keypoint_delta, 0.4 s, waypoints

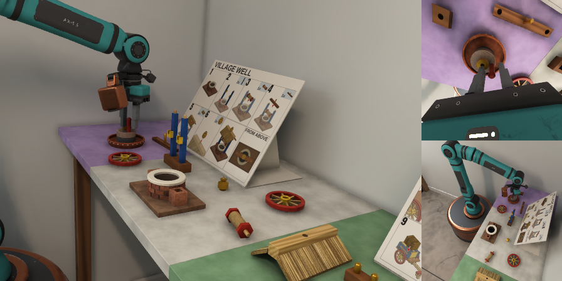R -222 325 1197, 0 100 0, 92 0 -40, 30. Camera 396, 2 29 96, 100 -8 0

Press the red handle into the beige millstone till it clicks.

R499472502469500514532500486
